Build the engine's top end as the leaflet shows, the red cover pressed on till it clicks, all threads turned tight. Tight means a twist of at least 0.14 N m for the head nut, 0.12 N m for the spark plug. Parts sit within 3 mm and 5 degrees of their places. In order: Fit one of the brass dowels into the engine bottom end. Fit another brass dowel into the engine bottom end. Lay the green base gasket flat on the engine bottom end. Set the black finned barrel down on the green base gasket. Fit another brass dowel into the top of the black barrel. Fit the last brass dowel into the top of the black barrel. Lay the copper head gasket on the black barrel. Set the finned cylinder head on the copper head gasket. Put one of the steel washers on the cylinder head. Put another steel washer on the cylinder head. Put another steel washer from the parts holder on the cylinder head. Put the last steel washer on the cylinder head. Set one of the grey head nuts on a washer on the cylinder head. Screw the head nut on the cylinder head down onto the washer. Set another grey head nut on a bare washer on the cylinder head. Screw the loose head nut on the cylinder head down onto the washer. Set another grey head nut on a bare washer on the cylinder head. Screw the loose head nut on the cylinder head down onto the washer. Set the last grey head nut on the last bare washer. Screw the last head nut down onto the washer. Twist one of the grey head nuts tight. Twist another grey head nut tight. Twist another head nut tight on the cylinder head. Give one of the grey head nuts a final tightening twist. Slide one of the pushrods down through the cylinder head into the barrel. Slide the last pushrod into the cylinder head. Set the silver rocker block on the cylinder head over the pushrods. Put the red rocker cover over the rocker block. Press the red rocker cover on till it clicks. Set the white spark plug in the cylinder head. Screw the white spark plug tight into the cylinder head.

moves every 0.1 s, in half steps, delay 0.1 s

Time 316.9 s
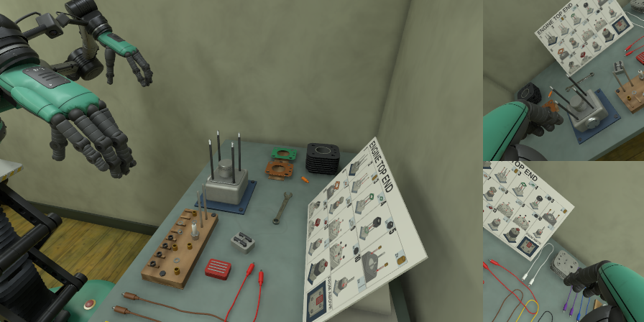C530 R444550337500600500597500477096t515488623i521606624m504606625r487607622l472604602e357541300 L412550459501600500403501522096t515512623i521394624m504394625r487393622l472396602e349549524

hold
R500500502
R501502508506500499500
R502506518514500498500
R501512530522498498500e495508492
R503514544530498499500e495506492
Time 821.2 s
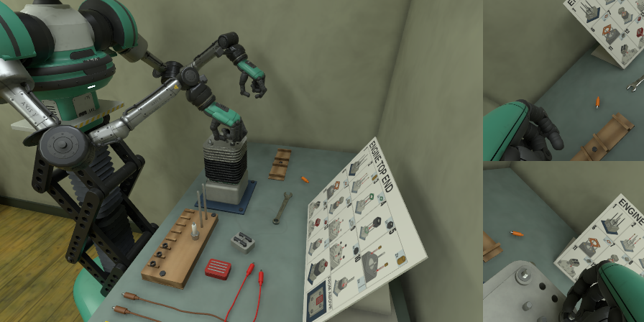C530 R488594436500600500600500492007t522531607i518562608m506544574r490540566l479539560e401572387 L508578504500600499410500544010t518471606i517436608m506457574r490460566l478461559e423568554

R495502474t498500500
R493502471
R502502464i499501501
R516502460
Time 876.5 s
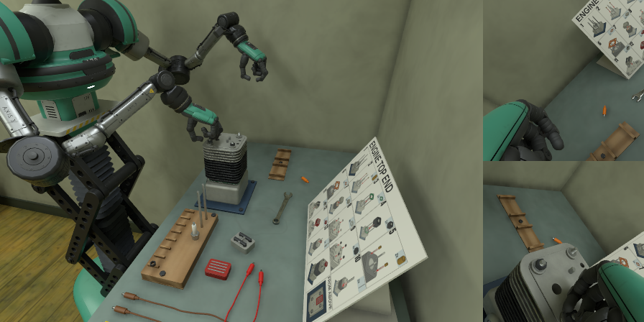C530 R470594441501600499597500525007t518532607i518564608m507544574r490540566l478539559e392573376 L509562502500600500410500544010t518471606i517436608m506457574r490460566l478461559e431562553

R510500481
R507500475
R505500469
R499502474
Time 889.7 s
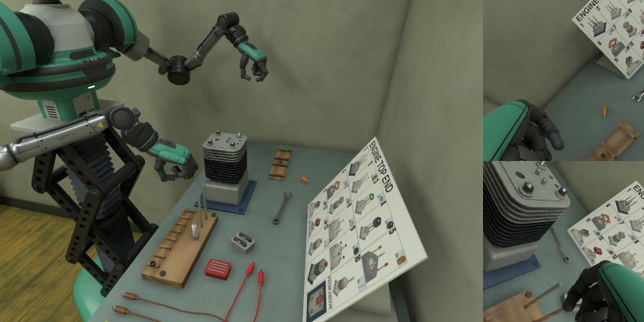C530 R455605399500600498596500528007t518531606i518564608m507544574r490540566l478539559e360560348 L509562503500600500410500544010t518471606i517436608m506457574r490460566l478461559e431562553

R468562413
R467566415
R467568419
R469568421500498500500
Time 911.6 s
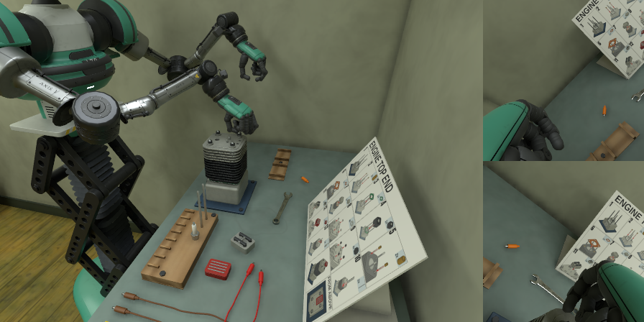C530 R498594453500600499595500469007t519530606i518562607m506543574r490540566l478539559e417557398 L508562502500600500410500544010t518471606i517436608m506457574r490460566l478461559e431562553

R481500512t499501500
R469500507t498500501
R470498501
R483498496t499499501
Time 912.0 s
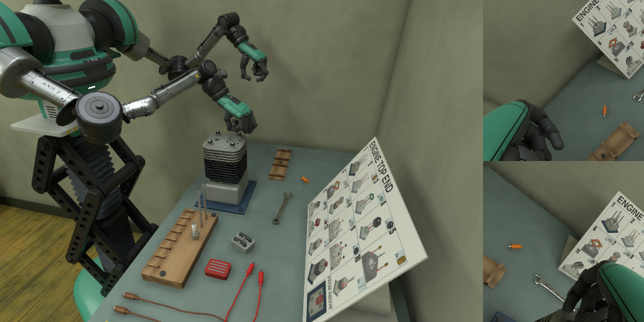C530 R496595455500600499595500469006t519532606i518562607m506543574r490540566l478539559e416558399 L509562502500600500410500544010t518471606i517436608m506457574r490460566l478461559e431562553

R495500490
R500502484
R498502478i500500501
R493502475e496498480
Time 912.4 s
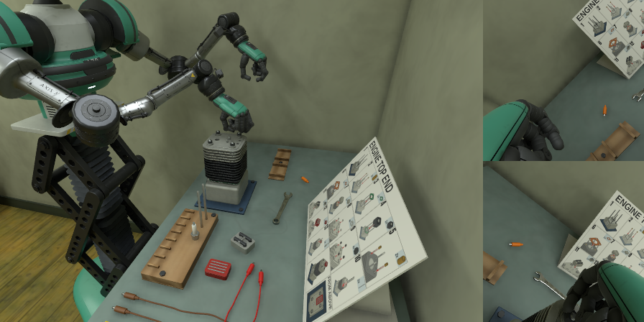C530 R494594455500600499595500470006t518531607i518562607m506543574r490540566l478539559e416559397 L509563503500600500410500544010t518471606i517436608m506457574r490460566l478461559e431562553

R489504473i499500501
R487504471
R486506467
R496506466i499495499
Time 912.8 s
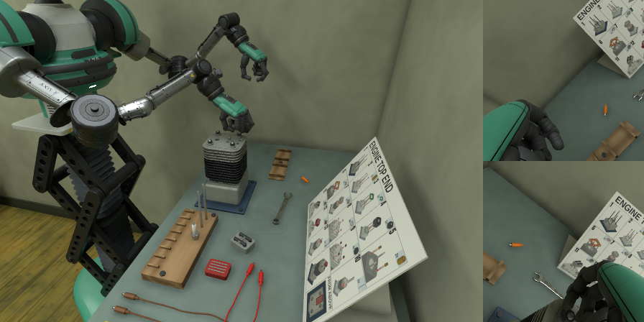C530 R493594453500600499596499471009t518531607i518567609m506543574r490540566l478539559e415558395 L509563504500600500410500544010t518471606i517436608m506457574r490460566l478461559e431562553

R512502479i500495499
R527500489
R530500501i500499499
R519500508
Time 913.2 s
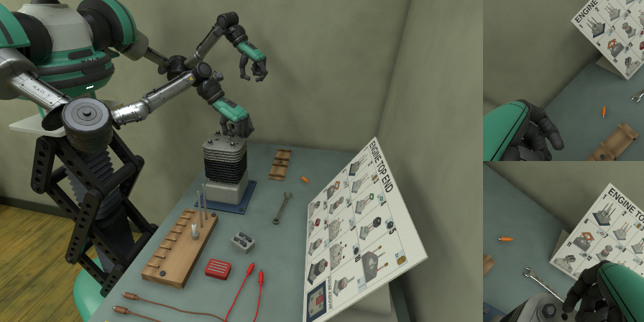C530 R495595447500600499595500469007t518531607i518562608m506543574r490540566l478539559e414558393 L508562501500600500410500544010t518471606i517436608m506457574r490460566l478461559e431562552

R503500512i500501500
R498498516
R500500520t503501500
R505500524
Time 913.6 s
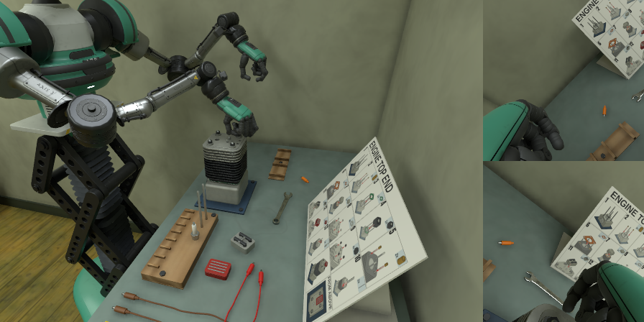C530 R497595449500600499595500469007t515531606i518563608m506543574r490540566l478539559e416557395 L509562502500600500410500544010t518471606i517436608m506457574r490460566l478461559e431562553

R509500527t506501500
R513500527t508501499
R515502523t510502498
R504504514t505503498
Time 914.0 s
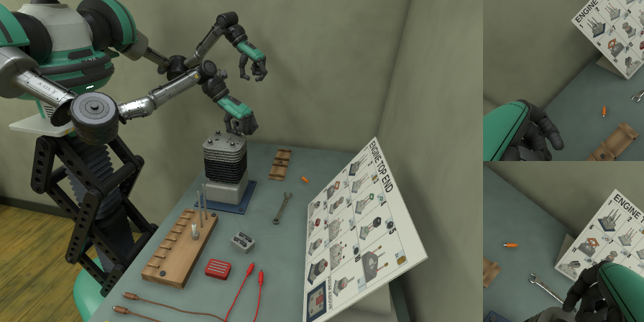C530 R497594452500600500595500470009t517529608i518563608m506543574r490540566l478539559e417557398 L508562502500600500410500544010t518471606i517436608m506457574r490460566l478461559e431562553

R485500514t500501499
R470498505t497500501
R468498500
R481500494
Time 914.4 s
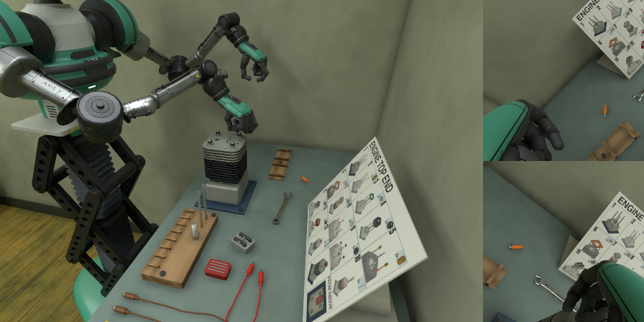C530 R496595455500600499595500469006t520532606i518563608m506543574r490540566l478539559e416558399 L509563502500600500410500544010t518471606i517436608m506457574r490460566l478461559e431562553

R495500492
R500500484
R500500480i500499499
R495500474e498498480
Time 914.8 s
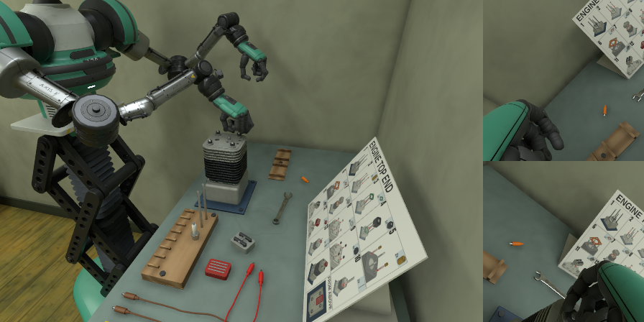C530 R494595455500600499595500470007t518532607i518563608m506543574r490540566l478539559e415559397 L509563503500600500410500544010t518471606i517436608m506457574r490460566l478461559e431562553

R489500473i499498499
R485500477
R489500487i500495499
R503500490
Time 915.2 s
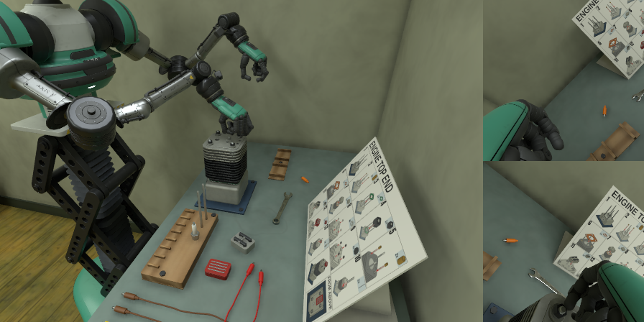C530 R493594450500600499595500469008t518531607i517565608m506543574r490540566l478539559e414559393 L509562502500600500410500544010t518471606i517436608m506457574r490460566l478461559e431562553

R515500488i500497499
R515500490i500501500
R507500493
hold
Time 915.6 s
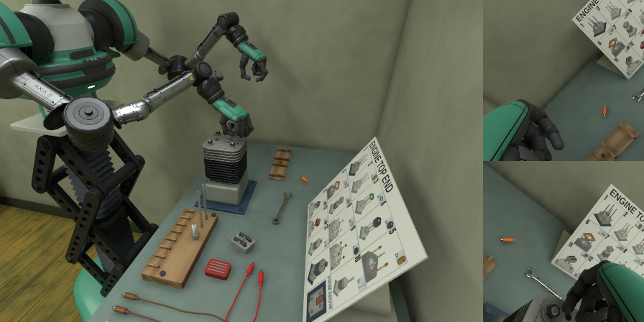C530 R494595448500600499595500469006t518532607i518562607m506543574r490540566l478539559e414558392 L509562503500600500410500544010t518471606i517436608m506457574r490460566l478461559e431562553

hold
R510498501
R522500502
R517500506
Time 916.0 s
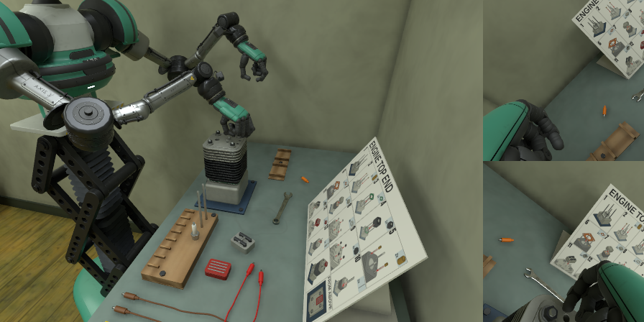C530 R495595448500600499595500469006t518531607i518563608m506543574r490540566l478539559e415558393 L509562502500600500410500544010t518471606i517436608m506457574r490460566l478461559e431562553

R503500510
R500498516
R500498522t502500499
R503498526t504500499
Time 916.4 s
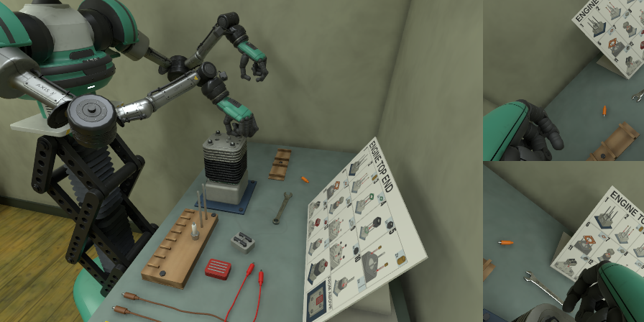C530 R497595448500600499595500469006t515531607i518563608m506543574r490540566l478539559e416558395 L509562502500600500410500544010t518471606i517436608m506457574r490460566l478461559e431562553

R507498527t506500499
R511498527t509500499
R513498527t511501499
R504498532t514501499
